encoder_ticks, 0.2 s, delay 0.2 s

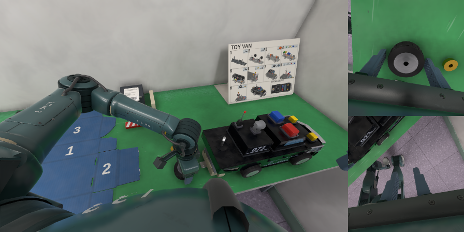R joints 114 72 -87 133 -67 103 62, 301 -264 276, 1 0 -100, 3 -100 0, 31. L joints 77 25 -102 117 -109 80 38, 323 48 20, 0 0 -100, 84 54 0, 78. Torso joints 383. Base. Head 16 46. Camera 107 22 512, 67 19 -72, 27 -96 0
3349,2863,1054,3558,1287,3223,2756,31,2919,2333,885,3379,808,2959,2475,78,383,0,0,2048,2225,2568

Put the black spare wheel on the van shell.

3349,2863,1054,3558,1287,3223,2756,31,2919,2333,885,3379,807,2959,2475,71,383,0,0,2048,2224,2568
